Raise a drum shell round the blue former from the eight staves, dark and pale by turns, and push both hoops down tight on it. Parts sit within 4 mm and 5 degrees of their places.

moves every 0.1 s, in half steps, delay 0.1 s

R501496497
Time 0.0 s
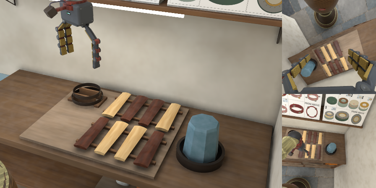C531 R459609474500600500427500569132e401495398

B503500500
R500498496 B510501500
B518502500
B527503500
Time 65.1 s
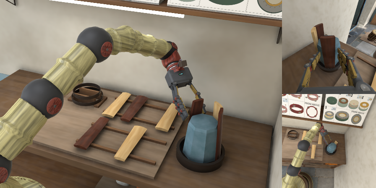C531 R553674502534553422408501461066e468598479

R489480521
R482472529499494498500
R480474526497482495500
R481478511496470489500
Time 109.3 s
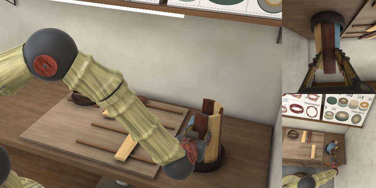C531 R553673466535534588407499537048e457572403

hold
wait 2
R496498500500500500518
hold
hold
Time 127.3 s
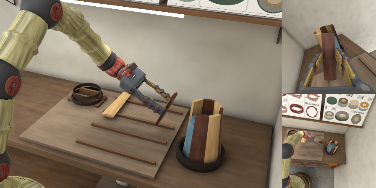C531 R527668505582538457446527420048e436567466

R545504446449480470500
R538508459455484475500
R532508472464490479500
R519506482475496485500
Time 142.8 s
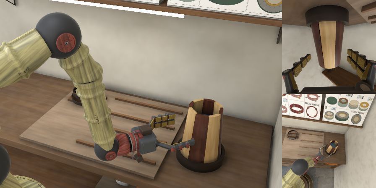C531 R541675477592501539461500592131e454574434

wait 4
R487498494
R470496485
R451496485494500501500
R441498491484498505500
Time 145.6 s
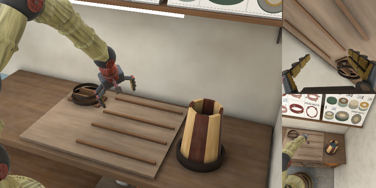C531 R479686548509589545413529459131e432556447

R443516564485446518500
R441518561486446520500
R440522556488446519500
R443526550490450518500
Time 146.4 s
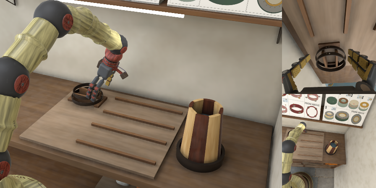C531 R454695572464592516459501409131e440579477

R499500498
hold
hold
hold
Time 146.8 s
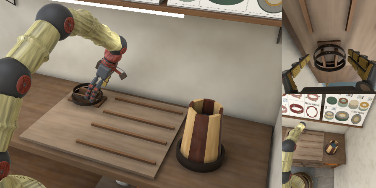C531 R453697573462591515463499407131e440581479

Re500520500
R501494497
R500494496
hold
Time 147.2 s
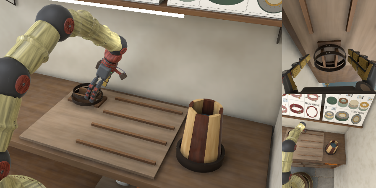C531 R453697573462591515463500407131e440581478

hold
hold
R480502502502500499500
R462506506
R451506511
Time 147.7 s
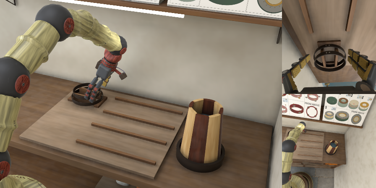C531 R452697573462591515463500407131e440581478

R452500517
R454500516
R457498514
R472496507
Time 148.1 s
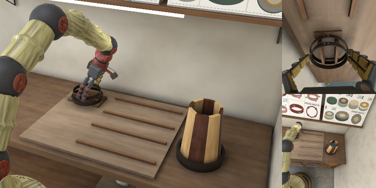C531 R441699577463592515463500407131e435581480

hold
hold
hold
R501496497500500500487
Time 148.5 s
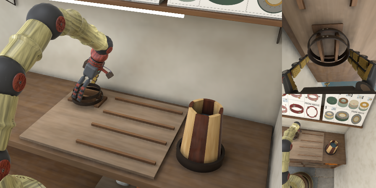C531 R438699578463591515463500407131e433581481

hold
hold
hold
hold
hold
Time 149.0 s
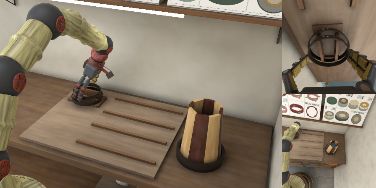C531 R438699578463591515463500407129e433581481

hold
hold
R501492497
R501474497
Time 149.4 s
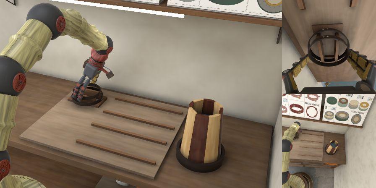C531 R438698578463591515463500407129e433581481

R501452495
R511446479503498501500
R526458457503496501500
R545482431503494501500
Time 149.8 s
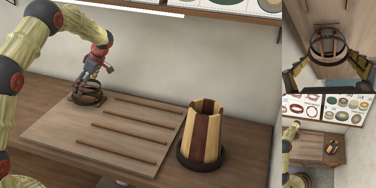C531 R439691575462591516463501407128e433577478

R562502412503494501500
R570518403501494502500
R575520402
R576520404
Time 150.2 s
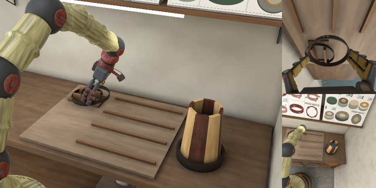C531 R452692558461591517467503406128e438572468

R577520406497502499500
R574520409496504498500
R568522418495506499500
R552528439495506499500
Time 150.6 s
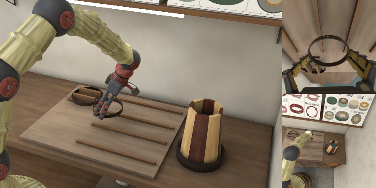C531 R468697539461591516465502406128e445570460

R535532461
R518528483497502499500
R506520494
R501512497
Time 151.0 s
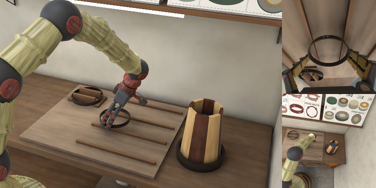C531 R474704532462591515463500407128e450572458

R498506497
hold
hold
hold
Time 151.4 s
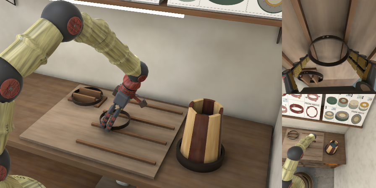C531 R474705532462591515463500407128e451573459

R501498497500500500510
hold
hold
hold
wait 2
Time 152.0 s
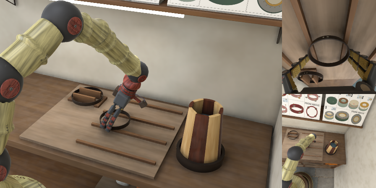C531 R474706532462591515463500407132e451573459

R499490498
R501478497
R501464497
R501452497
R499458498
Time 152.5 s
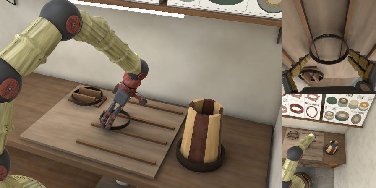C531 R474702532462591515463500407132e450572458

R499476498
hold
hold
hold
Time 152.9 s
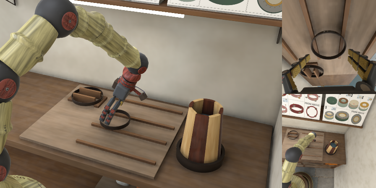C531 R474697532462591515463500407132e448569456

R492484498502502499460
R483472499505504497460
R468468501508508493460
R455474503510510489500
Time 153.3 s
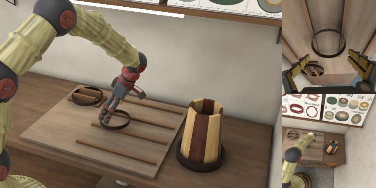C531 R473695532463591517461502408132e446567454

R446482507512510486500
R443486510514510485460
R444488515516508484460
R446488518517508481460
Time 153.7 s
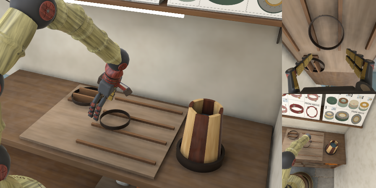C531 R462691534474592527455513412116e435560447

R447492520518506480460
R447494520518506480460
R449496521517506478460
R452496524517504478460
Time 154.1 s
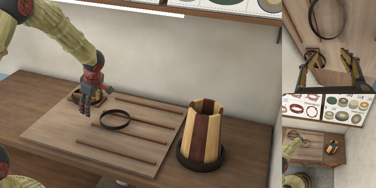C531 R451690539489591540454531417080e424556442

R454498525517502478460
R458500527517502478465
R460502526516502476500
R462504527517502478500
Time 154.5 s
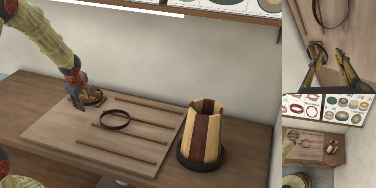C531 R441690545505586551459548422043e416555440

R466506529517500478500
R471508529516500479500
R476510526515500482500e483512545
R481514523512500486500
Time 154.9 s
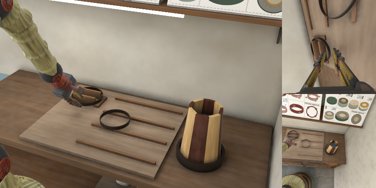C531 R434692551518578560467562429026e411556445

R488516519511500487500
R495518512508502490500
R499510505
R500500500502500499500
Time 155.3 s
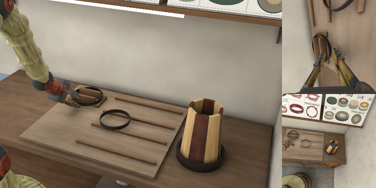C531 R431697556526571565473570434026e409559452

hold
hold
hold
hold
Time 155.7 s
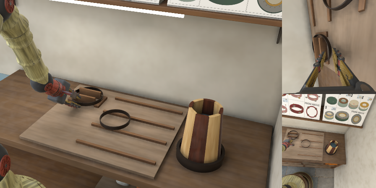C531 R431697556526571565473571434026e409560453

R505510504
R508520509
R506520510
R505506509
